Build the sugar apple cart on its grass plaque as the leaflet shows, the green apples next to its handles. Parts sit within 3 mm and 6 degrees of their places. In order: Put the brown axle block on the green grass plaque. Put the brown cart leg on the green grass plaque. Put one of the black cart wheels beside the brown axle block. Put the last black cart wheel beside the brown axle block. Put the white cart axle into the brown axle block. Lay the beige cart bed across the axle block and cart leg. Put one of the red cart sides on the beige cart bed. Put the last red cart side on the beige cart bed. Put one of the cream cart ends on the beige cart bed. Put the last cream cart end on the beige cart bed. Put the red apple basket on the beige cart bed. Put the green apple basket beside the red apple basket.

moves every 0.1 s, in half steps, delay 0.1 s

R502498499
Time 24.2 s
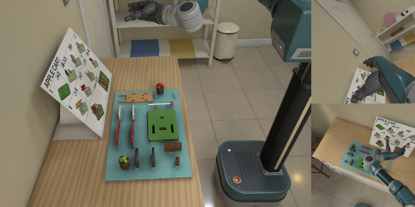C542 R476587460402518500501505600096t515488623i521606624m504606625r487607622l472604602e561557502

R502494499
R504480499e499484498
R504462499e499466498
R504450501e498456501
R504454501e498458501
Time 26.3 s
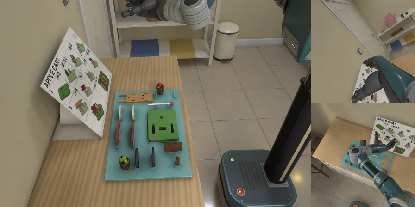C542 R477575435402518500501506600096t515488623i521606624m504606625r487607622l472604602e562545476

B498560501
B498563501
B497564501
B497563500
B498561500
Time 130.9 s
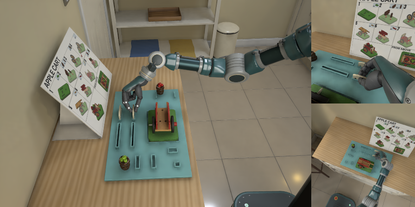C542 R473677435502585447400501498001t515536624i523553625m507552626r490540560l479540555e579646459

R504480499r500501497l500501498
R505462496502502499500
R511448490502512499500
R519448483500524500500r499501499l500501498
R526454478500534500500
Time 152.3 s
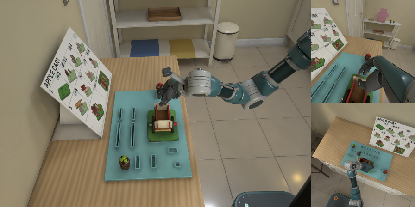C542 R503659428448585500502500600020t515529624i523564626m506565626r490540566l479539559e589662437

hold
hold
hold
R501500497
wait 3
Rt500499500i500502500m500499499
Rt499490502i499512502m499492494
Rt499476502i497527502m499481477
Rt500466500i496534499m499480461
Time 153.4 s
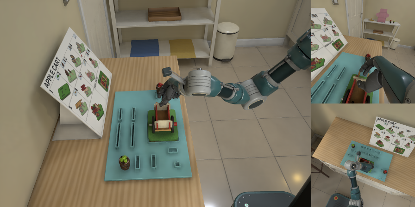C542 R503659428448585501502500600027t515524626i523571627m506560622r490540566l479539559e589662437

Rt501468497i493529496m501489459
Ri494516496m501497476
Rm500499490
Rm500500495
hold
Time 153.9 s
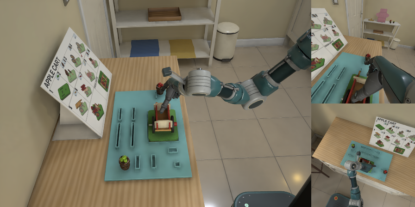C542 R503659428448585501502500600071t515488623i515606624m506543577r490540566l479539559e589662437

R503494508500496500500t500510501i500495501
R502486525500490500500t500515502i500489502
R505484545501480502500t500515501i500488501e517500553
R508486563501470504500t500512500i500487500e533502575
R508492571499464504500t500510500i500489500e547500583
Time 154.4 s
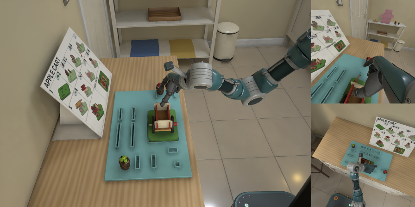C542 R503657437447585494488500599048t515505625i515591625m506543574r490540566l479539559e593662447

R507496568499462503500t500505500i500495500e551498579
R504498560499462503500t500504500i500495500e553494577
R505498556499462504500t500504500i500496500e552490575
R505500556499462504500t499500500i500498500
R506502557499462503500t500501500i500497500
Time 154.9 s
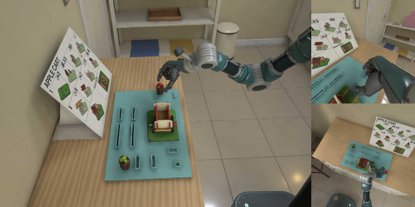C542 R504657451450583477459500591036t515512625i515583625m506543574r490540566l479539559e604661463

R504504558497462503500t500499500i499500500
R504504560497462503500
R503508563498462505500i500501500
R503510567499462504500
R502514561499468503500
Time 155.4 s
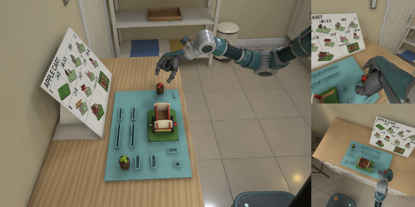C542 R505659468460582458428500569037t515511625i515583625m506543574r490540566l479539559e618653483

R501516544499480503500
R500516523498490501500
R499510509498494501500
R501504504
hold
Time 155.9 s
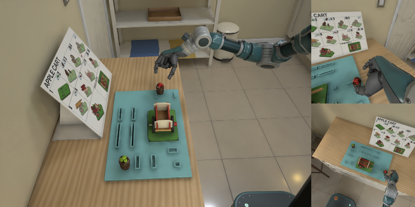C542 R505662475465580452420501561037t515511625i515583625m506543574r490540566l479539559e621650487

hold
hold
R496522489t500502500i500497500
R490544482t500504500i500495500
R488550479i500495500e497514484
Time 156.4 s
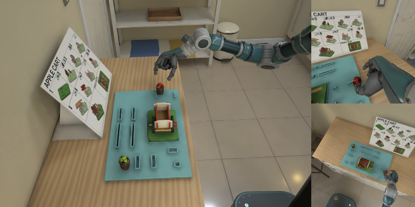C542 R504665474465581452421501561036t515512625i515581625m506543574r490540566l479539559e621650486

R491540482t500504500i500495500
R495530487t500504500i500495500
R498522488502500499500t500504500i500495500
R498510494t500504500i500495500
Rt500504500i500495500
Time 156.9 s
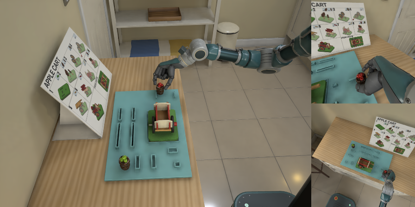C542 R502674471465581453420501561025t515518625i515573625m506543574r490540566l479539559e620654482

Rt500505500i500495500
R503498497t500505500i500495500
Rt500505500i500495500
Rt500503499i500497499
Rt500507498i501493498m500500498r500500498l500500499
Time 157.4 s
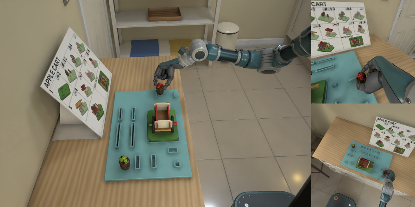C542 R502674471465581453421501561019t515522625i515569626m506543574r490540566l479539559e620654482

Rt500509498i501491498m500500497r500500497l501500497
R502496499
R502486499m500500497r500500497
R502476499m500500497r500500497l501500498
R501474497m500500497l500500498
R501476497m500500497r500500497l500500498
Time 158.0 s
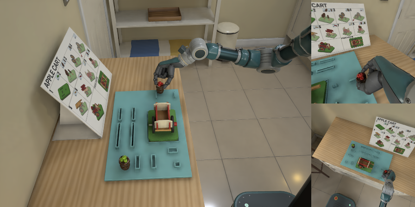C542 R502672471465581453421501561018t515523624i515568626m506543569r490540561l479539556e619653483

R501482497m500500497l500500498
R501488497m500500497r500501497l500501498
hold
Rt501509498m500501497l500501498
Rr499501499
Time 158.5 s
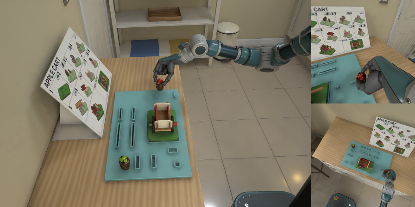C542 R501669471465581453421501561018t515523624i515568625m506544565r490541558l479540552e619652484

hold
hold
R503484490500498500500i501491498r500501499l500501499
R503468478500494500500
R501454455501486502500
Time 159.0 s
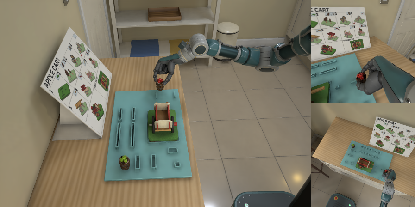C542 R502667470465581453420501560019t515523624i515569626m506544563r490542557l478541551e619652484

R501450436500480500500
R501450419500474500500
R503452412500468500500
R501458408500464500500
R500462411500464500500
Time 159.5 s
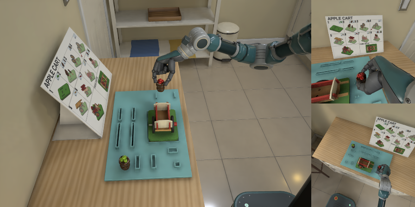C542 R502655451476581446409500541019t515523624i515569626m506544563r490542556l478542551e612649484

R502468410498464501500
R503470408498464501500
R502474404500466500500
R501478402500468500500
R501486408500472500500
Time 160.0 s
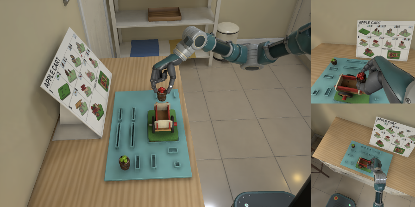C542 R503647425496581441400501508019t515523624i515569626m506544563r490542556l478542551e598647479

R503496418500478500500
R503508444498488501500
R504514469498494501500
R504512486
R501506491500498500500
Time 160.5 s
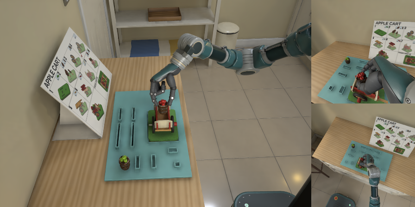C542 R503649412502581441400500497019t515523624i515569626m506544563r490542556l478542551e593648474

hold
hold
R504500499
hold
hold
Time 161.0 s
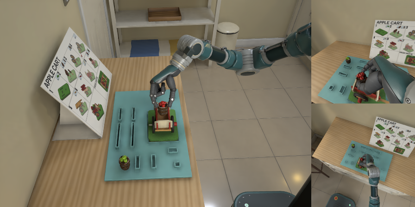C542 R503649412503581441400501496019t515523624i515569626m506544563r490542556l478542551e593649473

R501498497
hold
R503502497
R504506499
R504508499
R502508499
R501508497
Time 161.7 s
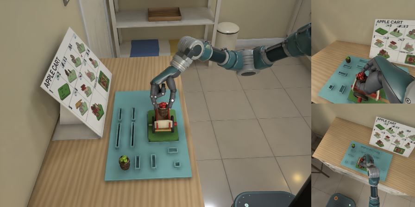C542 R503651412503581441400501496019t515523624i515569626m506544563r490542556l478542551e594649473

R503510497
R503510497
R502510499
R502510499
R503510497
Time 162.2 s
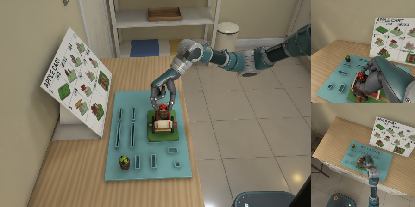C542 R503654412503581441400501496019t515523624i515569626m506544563r490542556l478542551e595650473

R503510497
R501510497
R501510497
R501510497
R502510499
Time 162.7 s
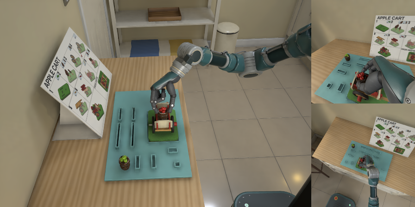C542 R503657412503580441400501496019t515523624i515569626m506544563r490542556l478542551e596651473

R502508499
R504508499
R503510497
R501512497
R501510497
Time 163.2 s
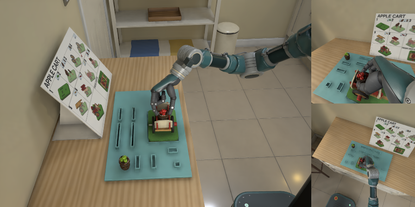C542 R503660412503581441400501496019t515523624i515569626m506544563r490542556l478542551e597652473

hold
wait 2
Rt500504499i500495499
Rt501500500i500499500
Rt500499500i500501500
Rt500499500i500502500
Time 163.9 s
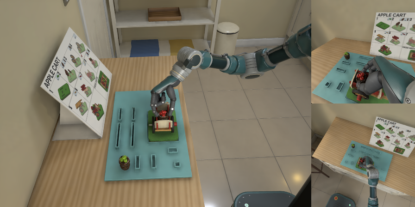C542 R503661412503581441400501496020t516522624i515569626m506544563r490542556l478542551e598652472

Rt500498500i500503500
Rt500497500i500503500
Rt500492500i500509500m500499504r500500503l500499503
Rt500491500i500511500m500500506r500499504
Rm500500507r500497505l501498506
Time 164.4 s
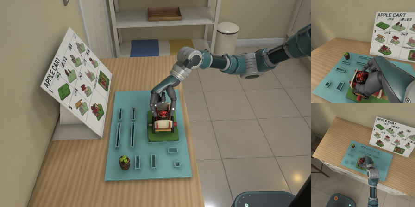C542 R503661412503581441400501496029t515516624i515576626m506544565r490542558l478541552e598652472

Ri500504500m500500506r500499505l500499504
Rm500499505r500500504l500500503
Rr500501503l500500502
R502494499m500500502r500500502
R501484497r500500502
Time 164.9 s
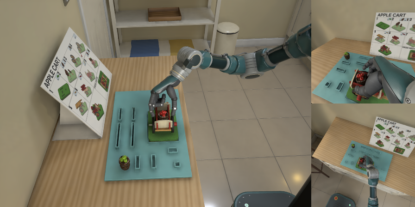C542 R503660412503581441400501496037t515511624i515582626m506543573r490541564l478540558e598652473

R501474497l501500501
R503472497r500500501
R494474489
R481476475l500499501
R459484457
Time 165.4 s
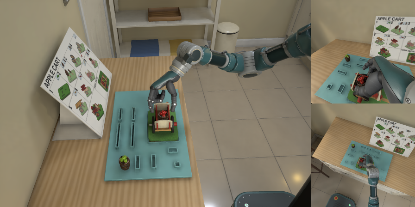C542 R502655411503581441400501496037t516511624i515582626m506544574r490540566l479540559e595651473

R443494442
R433502430
R432508427501502502500
R432512427
R432516427
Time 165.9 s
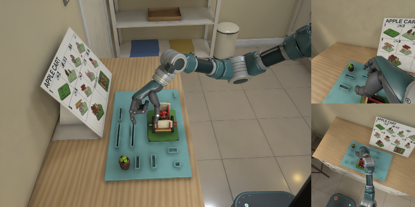C542 R485655393503581441400501497037t516511624i515582626m506544574r490540566l479539560e578647456

R435520430501502502500
R443524435
R459522451501504502500
R475518466
R489514481
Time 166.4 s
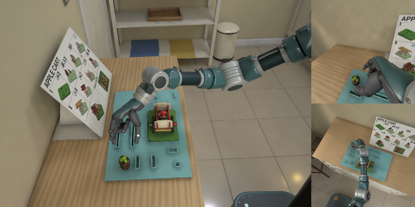C542 R472660379502581441400501498037t516511624i515582626m506544574r490540566l479539560e569643442

R494508489
R500504494
hold
hold
hold
R502522489t499505500i500496500
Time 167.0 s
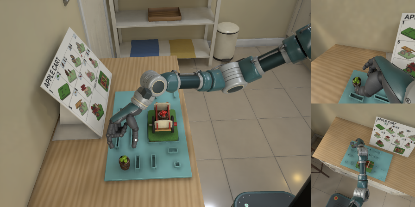C542 R470662377501581441400500498037t516511624i515582626m506544574r490540566l479539560e569643440

R503544478
R503552473t500505500i500495500
R502540480t500504500i500495500
R503530484t500504500i500494500
R502522489i500494500
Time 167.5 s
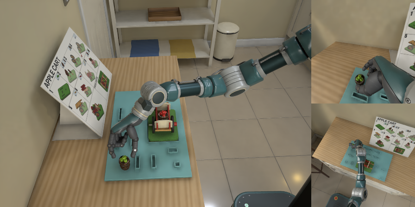C542 R470672373501581441400500498028t515517624i515576626m506544574r490540566l479539560e570645435

R504512492t500504500i500494500
Rt500504500i500494500
Rt500504500i500494500
Rt500504500i500493500
Rt500501500i500496499
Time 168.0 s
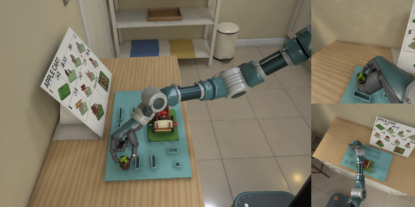C542 R471674372501581441400500498020t515521624i515569626m506543574r490540566l479539560e570646435

Rt501506499i501493498m500500499r500500499l500501499
Rt500509498i501491497m500500497r500500497l501500497
Rt501510498l501501497
R502496499t501510498i501491498m500500497r500500497
R502486499m500500497r500500497l501500497
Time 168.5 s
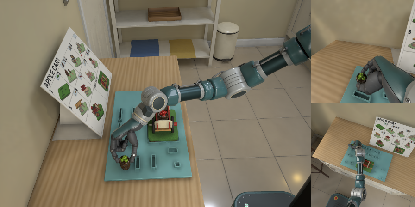C542 R471674372501581441400500498019t515522624i515567625m506544572r490540564l479539557e570646435

R501476497m500500497l500500498
R501474497m500500497r500500497l500500498
R502478499i501490498m500500497r500500497l500500498
R502484499
R504490499m500500497r500501497l500501498
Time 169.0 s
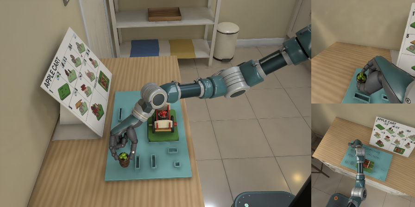C542 R470669372501581441400500498019t515522624i515567626m506544567r490540559l479540554e569645435

R503496497
hold
Rm500501498r499501499l500501499
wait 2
R509486507r500502499
R516472520
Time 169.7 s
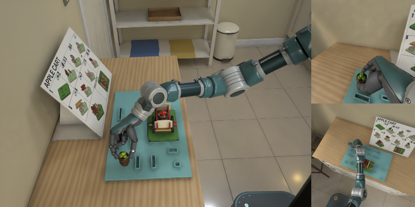C542 R471668372501581441400500498019t515522624i515567626m506545563r490542556l478541551e569645436

R527460539
R538454552
R547450566500498500500
R551450571
R552452575
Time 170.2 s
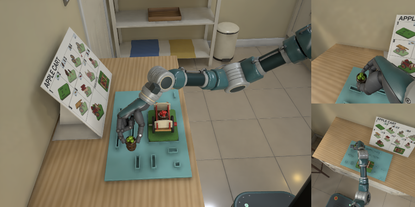C542 R477659383501581441400500498019t515522624i515567626m506545563r490543556l478541551e573647446

R553454577499498498500
R555458578
R555462578e536490570
R556468580
R554474581
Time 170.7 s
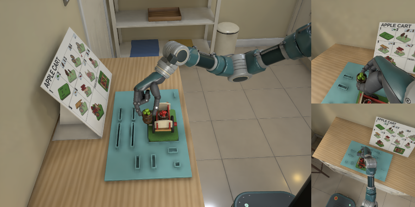C542 R492647405501581441400500498019t515522624i515567626m506545563r490543556l478541551e585646467

R551490573499496498500
R544504563
R529516541
R515520518
R506516504502500499500
